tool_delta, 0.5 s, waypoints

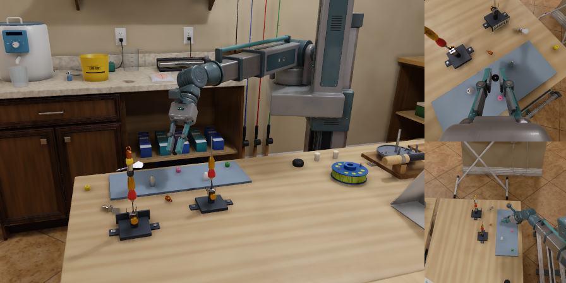R -102 385 969, -19 72 -67, -96 0 27, 14. Base. Camera 496, 0 35 94, 100 -1 0

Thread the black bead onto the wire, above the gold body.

R599417483514501485486
